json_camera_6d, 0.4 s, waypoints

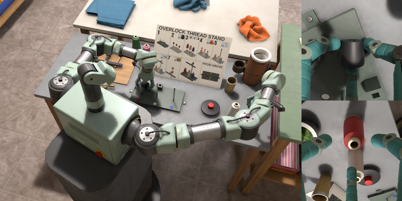R 521 55 1407, 1 59 81, -98 18 -12, 65, tips 0 -41 146, 35 20 147, -35 20 147. L -34 -93 1655, -11 50 86, 16 -84 52, 38, tips 0 27 147, 24 -14 147, -23 -13 146. Base. Camera 1321, -1 -59 -81
{"right": {"position": [0.521, 0.055, 1.407], "rotation": [0.216, 0.790, -0.574, -0.976, 0.179, -0.122], "gripper": 0.065, "thumb": [0.000, -0.041, 0.146], "index": [0.035, 0.020, 0.147], "middle": [-0.035, 0.020, 0.147]}, "left": {"position": [-0.034, -0.093, 1.655], "rotation": [-0.981, -0.193, -0.013, 0.159, -0.842, 0.516], "gripper": 0.038, "thumb": [0.000, 0.027, 0.147], "index": [0.024, -0.014, 0.147], "middle": [-0.023, -0.013, 0.146]}, "base": [0.000, 0.000, 0.000]}

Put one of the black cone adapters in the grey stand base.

{"right": {"position": [0.520, 0.055, 1.407], "rotation": [0.216, 0.790, -0.574, -0.976, 0.179, -0.122], "gripper": 0.066, "thumb": [0.000, -0.041, 0.146], "index": [0.036, 0.020, 0.147], "middle": [-0.036, 0.020, 0.147]}, "left": {"position": [-0.034, -0.099, 1.647], "rotation": [-0.981, -0.193, -0.013, 0.159, -0.842, 0.515], "gripper": 0.053, "thumb": [0.000, 0.035, 0.147], "index": [0.030, -0.017, 0.147], "middle": [-0.030, -0.017, 0.146]}, "base": [0.000, 0.000, -0.001]}
